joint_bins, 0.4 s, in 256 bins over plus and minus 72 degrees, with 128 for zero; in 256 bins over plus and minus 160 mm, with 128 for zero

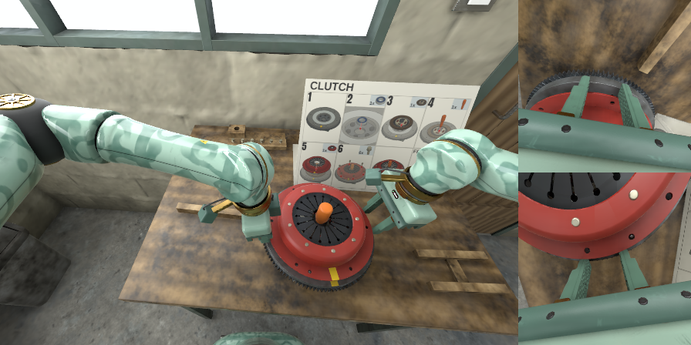R joints 69 70 -74 127 -126 93 -67, 381 -263 79, 1 19 -98, 100 9 3, 41. L joints 94 17 -102 117 101 -85 41, 361 -11 78, 3 -17 -99, 100 8 2, 41. Torso joints 306. Base. Head 0 50. Camera 158 -1 516, 64 0 -77, 0 -100 0

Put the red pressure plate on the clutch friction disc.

128 126 126 128 123 130 129 92 129 125 126 126 129 126 129 93 128 128 128 128 128 128
